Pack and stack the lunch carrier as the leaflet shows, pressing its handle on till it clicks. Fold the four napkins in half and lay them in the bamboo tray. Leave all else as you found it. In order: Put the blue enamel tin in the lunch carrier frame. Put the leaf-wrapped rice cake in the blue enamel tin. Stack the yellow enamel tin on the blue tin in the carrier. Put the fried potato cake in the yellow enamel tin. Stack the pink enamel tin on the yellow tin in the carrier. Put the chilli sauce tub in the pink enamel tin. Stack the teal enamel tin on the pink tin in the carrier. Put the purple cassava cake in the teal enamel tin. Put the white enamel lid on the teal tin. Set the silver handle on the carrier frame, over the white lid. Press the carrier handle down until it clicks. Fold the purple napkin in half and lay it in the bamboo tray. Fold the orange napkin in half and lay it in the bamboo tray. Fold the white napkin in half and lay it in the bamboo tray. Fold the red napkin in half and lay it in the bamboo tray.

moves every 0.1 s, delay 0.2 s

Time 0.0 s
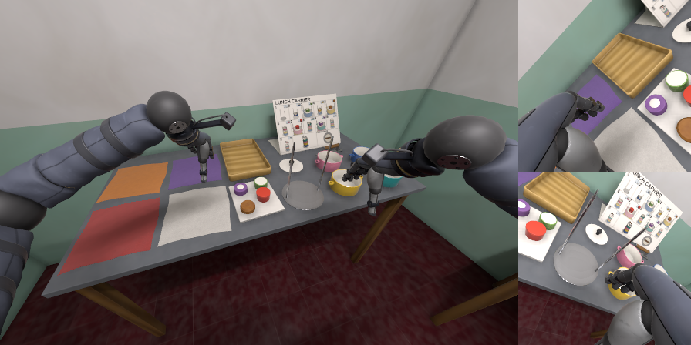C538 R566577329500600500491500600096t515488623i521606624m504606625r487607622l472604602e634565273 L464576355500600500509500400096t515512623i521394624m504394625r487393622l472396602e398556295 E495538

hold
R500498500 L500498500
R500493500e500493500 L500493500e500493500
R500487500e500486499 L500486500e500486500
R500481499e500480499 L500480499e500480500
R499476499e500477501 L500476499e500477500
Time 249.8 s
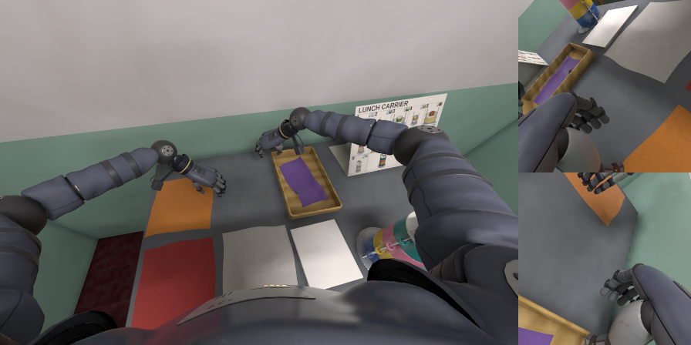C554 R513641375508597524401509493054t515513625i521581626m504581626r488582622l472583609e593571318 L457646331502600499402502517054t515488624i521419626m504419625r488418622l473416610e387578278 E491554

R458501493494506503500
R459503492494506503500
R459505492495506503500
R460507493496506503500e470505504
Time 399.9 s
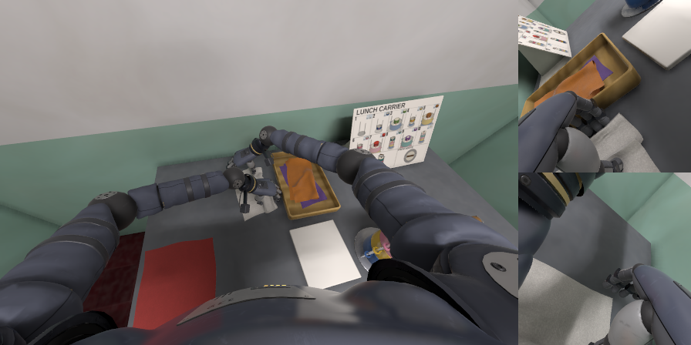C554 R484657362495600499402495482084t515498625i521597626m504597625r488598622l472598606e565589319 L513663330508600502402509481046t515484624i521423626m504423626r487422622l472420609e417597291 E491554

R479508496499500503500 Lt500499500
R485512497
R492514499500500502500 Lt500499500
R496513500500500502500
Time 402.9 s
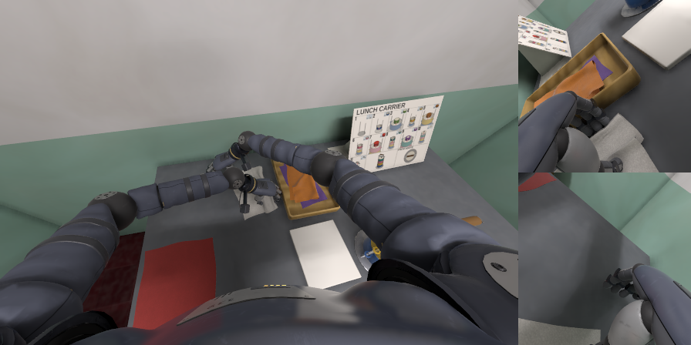C554 R464659357491600498402491482085t515496624i521597626m504597625r488598622l472598606e549590318 L513663330508600502402509481046t515484624i521423626m504423626r487422622l472420609e417597291 E491554

hold
R508499504
R516498507
R522500508 Lt500498500
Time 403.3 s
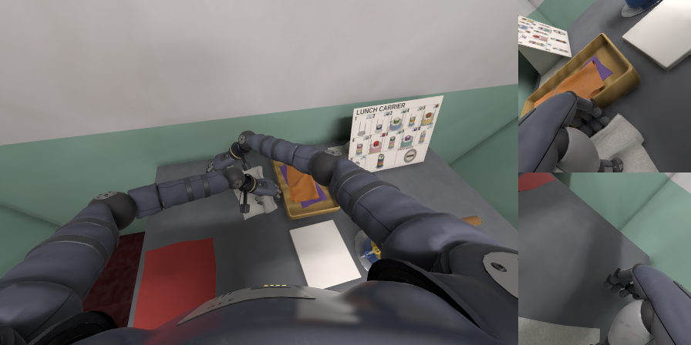C554 R464659358491600498402491482085t515496624i521597626m504597625r488598622l472598606e549590318 L513662330508600502402509481046t515484625i521423626m504423626r487422622l472420609e417596291 E491554

R523502507
R521506506
R516508504499500501500
R508509502 Lt500497499
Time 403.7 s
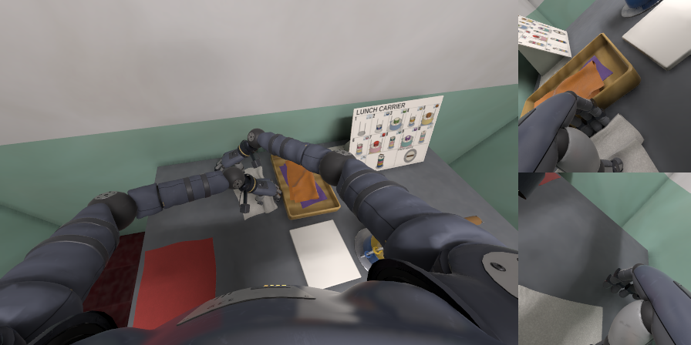C554 R473659361491600499402491482086t515496624i521597626m504597625r488598622l472598606e555590318 L513662330508600502402509481046t515484625i521423626m504423626r487422622l472420609e417596291 E491554

R504508501
R501506500
R501504501
R503504502500500501500
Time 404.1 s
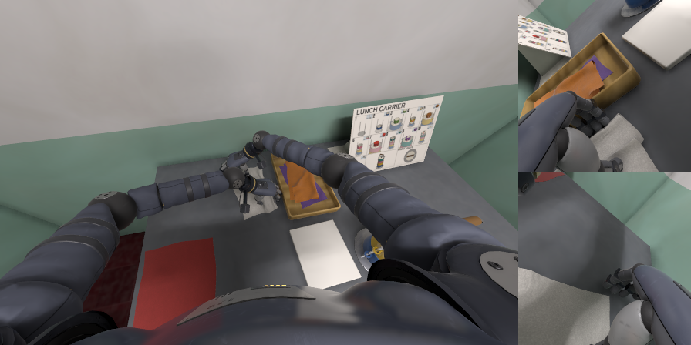C554 R477662362490599498402490482085t515496624i521597626m504597625r488598622l472598606e556592317 L513663330508600502402509481046t515484624i521423626m504423626r487422622l472420609e417596291 E491554

R505504503
R508504503
R510504504
R511504504t499496500
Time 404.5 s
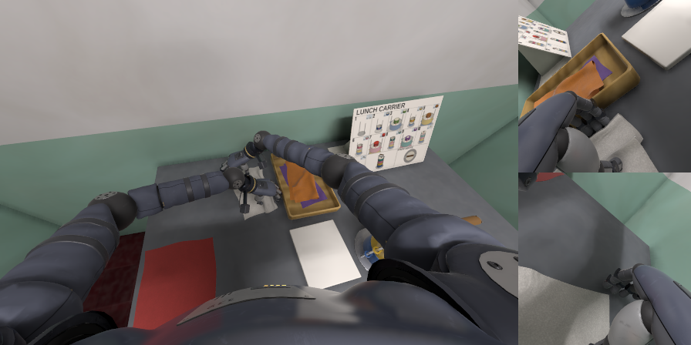C554 R477662362490599498402489482083t516499625i521597626m504597625r488598622l472598606e556592317 L513663330508600502402509481045t515483624i521423626m504423626r487422622l472420609e417597291 E491554

R512505505500500500500t498493499
R512505505t498491499 Lt500498501
R513505505t498488498
R512505505t498487498
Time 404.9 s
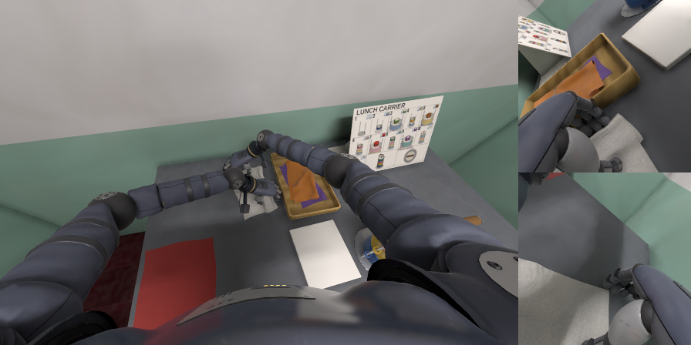C554 R481662364490599498402489482078t516504626i521597626m504597625r488598622l472598606e558592317 L513663330509600502402509481045t515483624i521423626m504423626r487422622l472420609e418597291 E491554

R511505504t498488497 Lt501499500
hold
Rt498491497
hold
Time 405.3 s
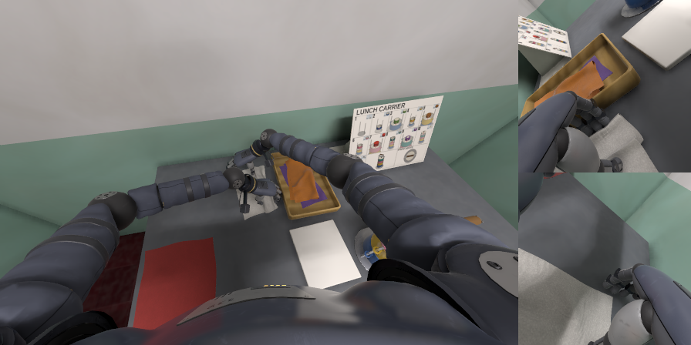C554 R484662365490599498402490482085t515497625i521597626m504597625r488598622l472598606e560592317 L513662330509600502402509481045t515483625i521423626m504423626r487422622l472420609e417597291 E491554

Rt499493498
R503503501t500501500i500497500m500497500r500497500l500498501
R503499501500500500500t501506501i500498500m500498500r500494500l500495502 L499501500
R503494500500500499500i500498500m500497500r500498500l500498501e507493504 L498498500500500498500
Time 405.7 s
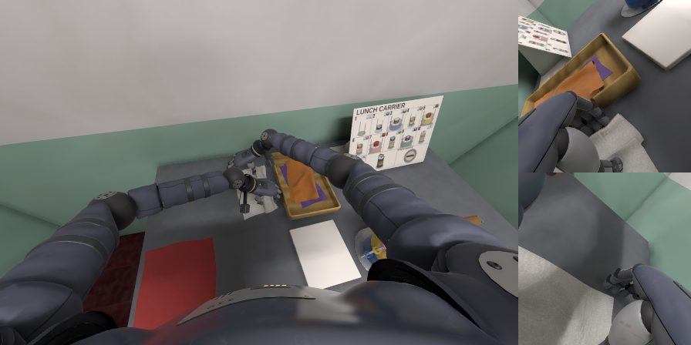C554 R484662365490599498402490482087t514494624i521596626m504596625r488597622l472597606e561592317 L513663330509600502402509481046t515484624i521423626m504423626r487422622l472420609e417597291 E491554

R503489500500500498500t501507500i500496499m500495500r500496500l500497501 L498495499
R505486500500500497500t500509500i500492500m500495500r500496500l500494502 L498493498i500501500m500501500r500501500l500501500
R510490499501500496500t500505500i500495500m500495500l500498501 L497493497500500501500
R516495500501500496500t500505500i500494500m500492500r500493500l500492501 L496495497t500498500i500503500m500503500r500503500l500504500
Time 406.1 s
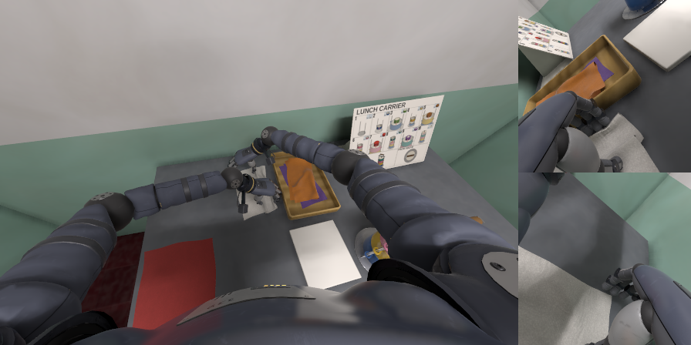C555 R486659364492600498402492482075t515502624i521592625m504592625r488592622l472593608e563590318 L512661329510599502402510481044t515482624i521423626m504423626r487422622l472420609e416596290 E491554

R520500501501500496500t500505500i500495500m500495500r500496500 L496497498499500502500t500495499m500502499r500506500l500507500
R521503502500500496500t500508500i500492500m500492500r500492500l500491500 L496499499t500497500i500503500m500504500r500504500l500503500
R519506502500500497500t500501500i500499500m500499500r500493500l500497500 L496501499t500497500m500501500r500505500l500505500
R516507502500500498500t500506500i500497500m500498500r500493500l500497500 L496503499t500493499i500505499m500503500r500504500
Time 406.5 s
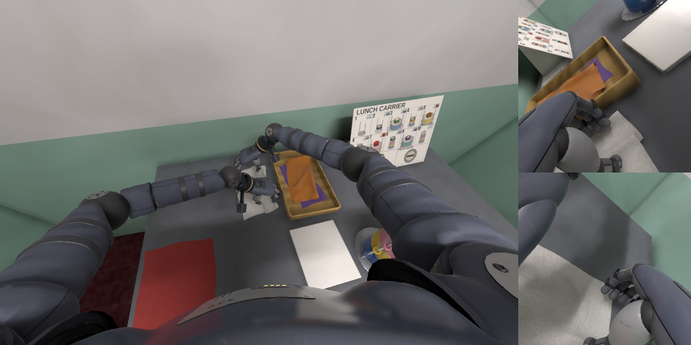C554 R493658365499600500402499482061t515509624i521584625m504585625r488586622l472584609e568587319 L510659329508600501402508481039t515479624i521426626m504425625r487427622l472425609e414595290 E491554

R511508501t500506500i500493500m500494500r500495500l500495500 L497505499t499496500i500505500m500505500r500503500
R507509501500500499500t500511500i500488500m500488500r500495500l500491500 L498507499t500497500i500502500m500502500r500503500l501503500
R504508500500500500500t500510500i500489500m500488500r500495500l500495500 L498508500500500501500i500501500m500503500
R502506500t500504500i500499500m500500499r500495500l500497500 L499506500t500498500i500501500m500501500r500503500l500504500
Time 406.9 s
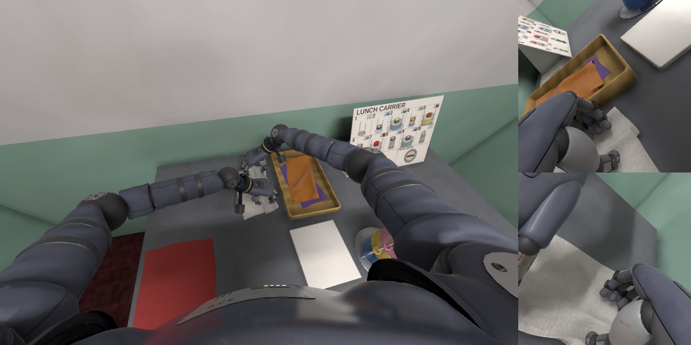C554 R499661366501600500402501482047t515516624i521577625m504579625r488577622l472578609e571588318 L509661328508600501402508481029t515474624i521431625m504430625r487431622l472429609e413595289 E491554

R502503500500500501500i500497500m500498500l500497500 L500503500500500501500t500493498i500504499m500503499
R500501500t500503500i500495500m500496500r500494500l500495500 L500502500500500502500t500497500i500504500m500505500l500502500
Rt500504500i500495500m500496501r500494500 L500501500500500502500t500499500i500501500m500501500r500502500l500502500
Rt500505500i500497500m500495500 Lt500494499i500503500m500501500r500503500
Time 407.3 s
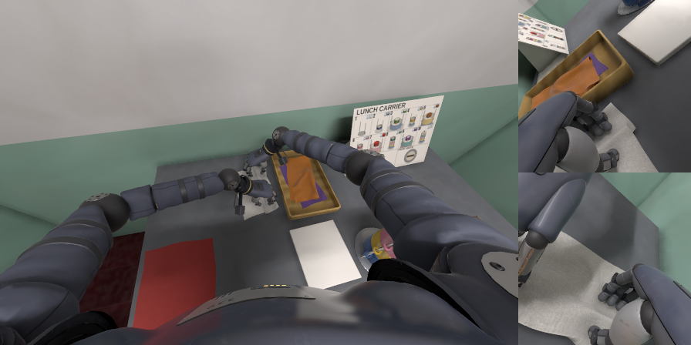C554 R500663366500600500402500482032t515522624i521569626m504571625r488571622l472571609e571589317 L508663328506600501402506481021t515470623i521434625m504433625r487435622l472433609e414596289 E491554

Ri500498500m500499500r500494500l501495500 Lt501487496i500507498m500503498r500504500l500503500
R500500500t500508498i500494499m500497499r500494500l501494500 Lt501486496i500508498m500504499
Rt500505500i500496500m500495500r500497500l500497500 Lt501490497m500504499l500502500
Rt500505499i500497499m500498500r500497500l500497500 Lm500503500r500501500l500502500
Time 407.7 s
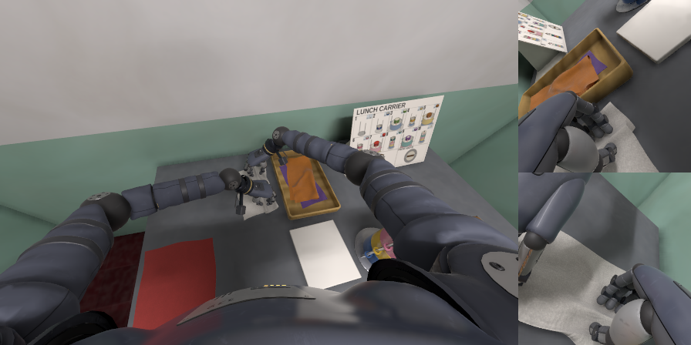C554 R500663366500600500402500482025t515527624i521565625m504567625r488564622l472567609e571589317 L508663328505600501402505481009t516462621i521439624m504436624r487438622l472436609e414596290 E491554

Rt501510497i500495498m500497499l500497500 Li500502500r500502500
Rt501515495i500492497m500496498r500496500l500496500 Lt500497500i500503500m500502500l500502500
Lm500502500r500502500l500502500
Lt500496499i500504499m500503500r500502500l500502500
